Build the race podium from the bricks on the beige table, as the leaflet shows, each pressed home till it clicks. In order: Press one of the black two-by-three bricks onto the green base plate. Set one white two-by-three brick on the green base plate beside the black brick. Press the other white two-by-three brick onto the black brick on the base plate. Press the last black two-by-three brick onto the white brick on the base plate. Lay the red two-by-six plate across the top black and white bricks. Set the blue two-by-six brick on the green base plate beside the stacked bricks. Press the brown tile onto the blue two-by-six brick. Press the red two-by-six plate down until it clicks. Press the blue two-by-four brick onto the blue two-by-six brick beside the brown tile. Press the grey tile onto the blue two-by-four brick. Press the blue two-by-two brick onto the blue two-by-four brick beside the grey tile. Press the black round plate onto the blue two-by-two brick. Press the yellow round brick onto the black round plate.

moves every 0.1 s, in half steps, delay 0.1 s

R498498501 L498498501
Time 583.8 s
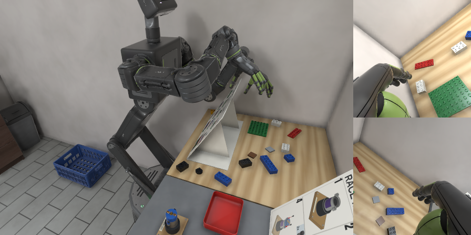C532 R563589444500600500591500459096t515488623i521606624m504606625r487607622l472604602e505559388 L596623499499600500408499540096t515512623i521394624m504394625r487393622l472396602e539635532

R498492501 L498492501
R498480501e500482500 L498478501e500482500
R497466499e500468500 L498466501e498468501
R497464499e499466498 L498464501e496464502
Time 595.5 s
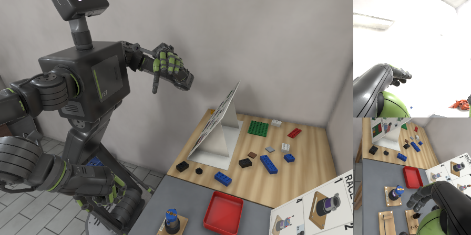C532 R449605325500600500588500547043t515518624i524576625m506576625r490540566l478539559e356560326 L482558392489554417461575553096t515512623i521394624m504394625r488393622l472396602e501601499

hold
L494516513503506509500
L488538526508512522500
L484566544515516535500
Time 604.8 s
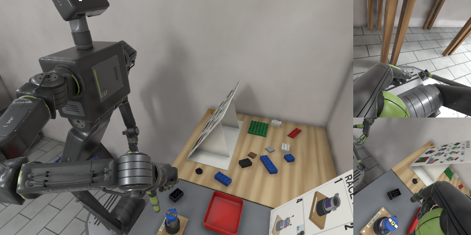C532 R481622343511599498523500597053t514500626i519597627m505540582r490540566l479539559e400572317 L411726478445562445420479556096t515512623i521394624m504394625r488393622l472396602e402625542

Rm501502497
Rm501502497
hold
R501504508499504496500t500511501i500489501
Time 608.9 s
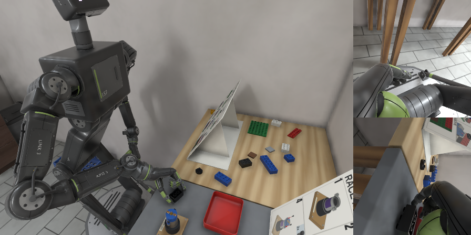C532 R490667377554567449569500573039t515510625i515584626m506543575r490540566l479539559e400609331 L411726478445562444420479556096t515512623i521394624m504394625r488393622l472396602e402625542

Rt500504500i500496500
Rt500504500i500495500
Ri500495500
Rt500503500i500495500
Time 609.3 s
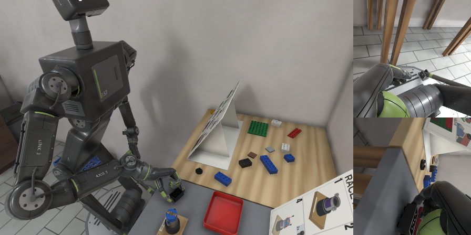C532 R490667377554567449569500573031t515514625i515578626m506543575r490540566l479539559e399609331 L411726478445562444420479556096t515512623i521394624m504394625r488393622l472396602e402625542

Rt500504500i500494500
Rt500500499i500498500
Rt500506499i500494499m500500499r500500499
Rt501511499i501489498m500500497r500500497l500500497
R502496499t501515498i501486497
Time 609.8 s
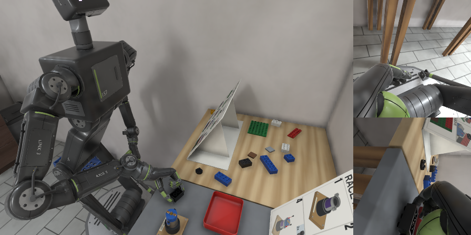C532 R490667377554567449569500573029t515515624i515575626m506543574r490540566l479539559e399609331 L411726478445562444420479556096t515512623i521394624m504394625r488393622l472396602e402625542

R503478501503500503500m500500497r500500497
R503460501507498508500t501516498i502485497m500500497r500500497l501501498
R503464501517492522500m500500497l501501498
R501478504528486536500i502485497m500500497r500500497l501501498
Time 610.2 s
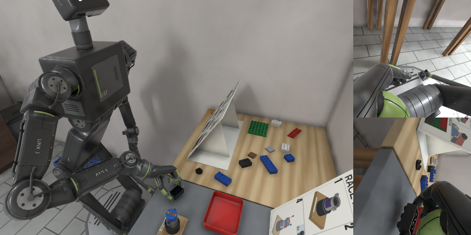C532 R490663377552570451568500573027t515517624i515574625m507544571r490540562l479540556e400607329 L411726478445562444420479556096t515512623i521394624m504394625r488393622l472396602e402625542

R503486503534484541500m500500497r500500497l500500498
R503492503532486539500
R504494505529488538500m500500497r500501497l500500498
R504494505527488537500
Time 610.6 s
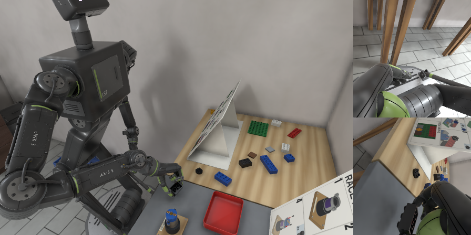C532 R490660379535590473560501580027t515517625i515574625m507544567r490540559l479540553e407594323 L411726478445562444420479556096t515512623i521394624m504394625r488393622l472396602e402625542

R503494503525488538500m500500497l500501498
R505496502524488540500
R506498504526486546500m500501498r499502499e546504515
R505498509530484551500
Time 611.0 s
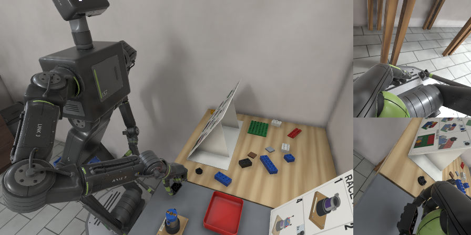C532 R490659380510599492553501585027t515517625i515574625m507544564r490541557l478541551e416586322 L411726478445562444420479556096t515512623i521394624m504394625r488393622l472396602e402625542

R504504511531484555500
R506510511528484552500
R503522509518490536500
R500530506506496515500
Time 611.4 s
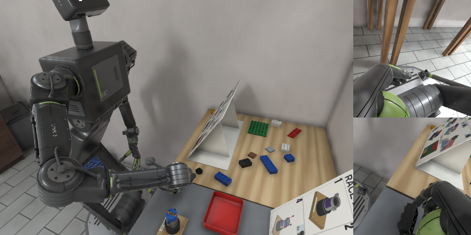C532 R490660382472595513542500591027t515517625i515574625m507545563r490542556l478541551e430592330 L411726478445562444420479556096t515512623i521394624m504394625r488393622l472396602e402625542

R496526501
R496512500500500500500
R500504500
hold
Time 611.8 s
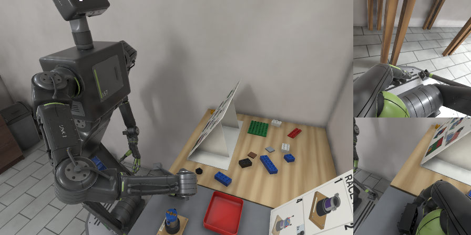C532 R489665383466593515540500592027t515517625i515574625m507545563r490542556l478541551e433595333 L411726478445562445420479556096t515512623i521394624m504394625r488393622l472396602e402625542

R504502499
hold
hold
hold
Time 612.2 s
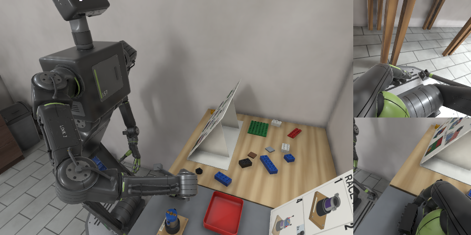C532 R490666383466593515540500592027t515517625i515574625m507545563r490542556l478541551e433595333 L411726478445562444420479556096t515512623i521394624m504394625r488393622l472396602e402625542

Rt500508499i501492499
Rt500499500i500499500
Rt500498500i500502500
Rt500496500i500504500
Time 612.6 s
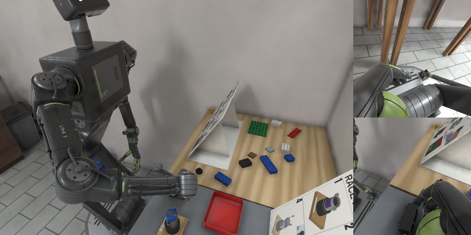C532 R490666383466593515540500592028t515516625i515575626m507545563r490542556l478541551e433595333 L411726478445562444420479556096t515512623i521394624m504394625r488393622l472396602e402625542

R500500500t500492500i500509500m500499503r500499502l500499501
Rt500494500i500509500m500499506r501497503l501497503
Rt500497500i500505500r500498506l500498505
Rm500500506r500499504
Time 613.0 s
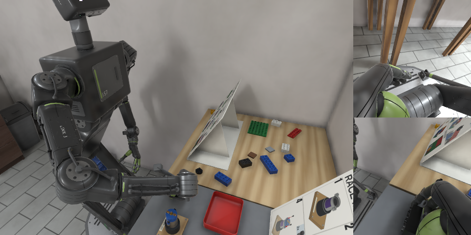C532 R490666383466593515540500592039t515509625i515583626m507544566r490541558l478540552e433596333 L411726478445562444420479556096t515512623i521394624m504394625r488393622l472396602e402625542

R499486503498500494500m500500506r500500503l500500502
R499464503493500486500r500500502l501500502
R498448501490500478500r500500502
R496446501492500478500r500500502
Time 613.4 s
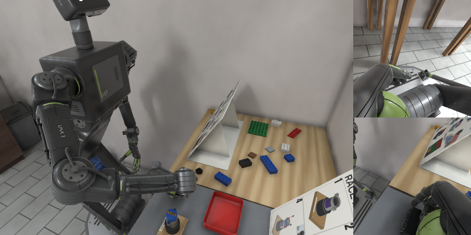C532 R490663383470595513540500592040t515509625i515584626m507543573r490540562l478539556e431593331 L411726478445562444420479556096t515512623i521394624m504394625r488393622l472396602e402625542

R496458501494500483500m500500501r500500502l500500502
R496478501497500491500r500500502
Rr500500502
Rl500500501
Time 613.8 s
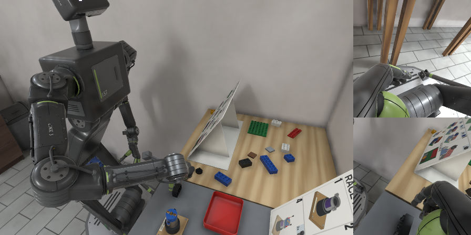C532 R490654383483598507540500592040t515509625i515584626m507543574r490540565l478539559e426589327 L411726478445562444420479556096t515512623i521394624m504394625r488393622l472396602e402625542

hold
R500500500498500494500
R501498502492500484500
R497498503486500467500e472482483
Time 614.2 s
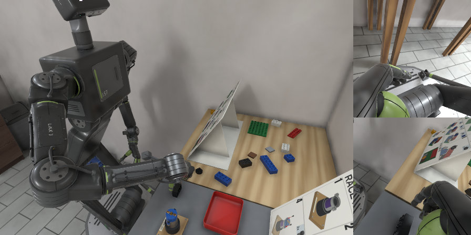C532 R490655383484598507540500592040t515509625i515584626m506543574r490540566l478539559e425588326 L411726478445562444420479556096t515512623i521394624m504394625r488393622l472396602e402625542

R495498504480500452500
R495498504477502444500
R496498506478502446500
R496502508480500452500e453522494
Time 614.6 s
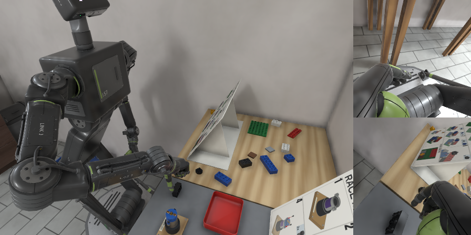C532 R490655383515599493541501591040t515509625i515584626m506543574r490540566l478539560e417585322 L411726478445562444420479556096t515512623i521394624m504394625r488393622l472396602e402625542

R498510505484500463500
R501518502488500474500
R502512499
hold
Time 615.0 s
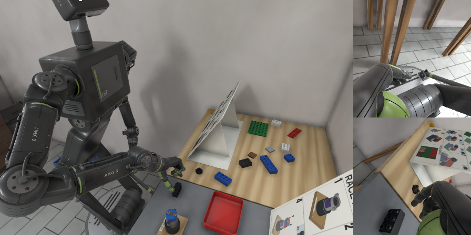C532 R491657383541589481541500591040t515509625i515584626m506543574r490540566l478539560e409590322 L411726478445562445420479556096t515512623i521394624m504394625r488393622l472396602e402625542

hold
R502502499
R503510497
R505520496
R503528497
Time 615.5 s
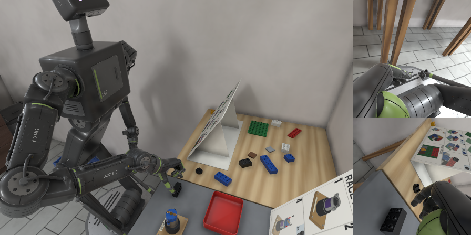C532 R491658383542588481541500591040t515509625i515584626m506543574r490540566l478539560e409591322 L411726478445562444420479556096t515512623i521394624m504394625r488393622l472396602e402625542

R502530499
R501528502
R501522502
R500512500
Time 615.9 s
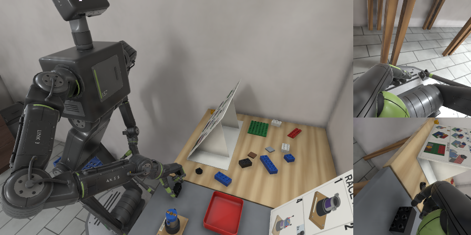C532 R491664383542589481541500591040t515509625i515584626m506543574r490540566l478539560e410594324 L411726478445562444420479556096t515512623i521394624m504394625r488393622l472396602e402625542

hold
hold
hold
Rt500504500i500496500
hold
